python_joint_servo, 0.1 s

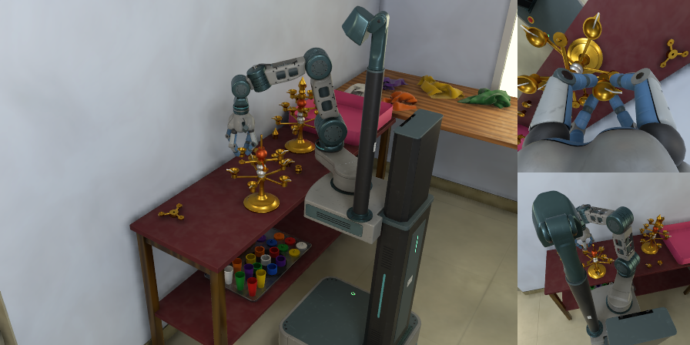R joints 28 -68 7 106 0 67 38, 467 148 263, 0 0 -100, 100 4 0, 36, tips 0 -27 156, 27 0 157, 0 28 157, -27 0 157. Torso joints 594. Base. Camera -709 1617 1273, 51 -69 -51, -80 -60 0
arm.servo_j([0.484, -1.194, 0.114, 1.855, -0.004, 1.171, 0.670])
arm.gripper.move(0.036)
arm.move_thumb(0.000, -0.027, 0.156)
arm.move_index(0.027, 0.000, 0.157)
arm.move_middle(0.000, 0.028, 0.157)
arm.move_ring(-0.027, 0.000, 0.157)
torso.move(0.594)
base.move(0.000, 0.000, 0.000)

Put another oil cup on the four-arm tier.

arm.servo_j([0.486, -1.195, 0.118, 1.860, -0.005, 1.162, 0.669])
arm.gripper.move(0.021)
arm.move_thumb(0.000, -0.022, 0.154)
arm.move_index(0.015, 0.000, 0.152)
arm.move_middle(0.000, 0.016, 0.153)
arm.move_ring(-0.015, 0.000, 0.153)
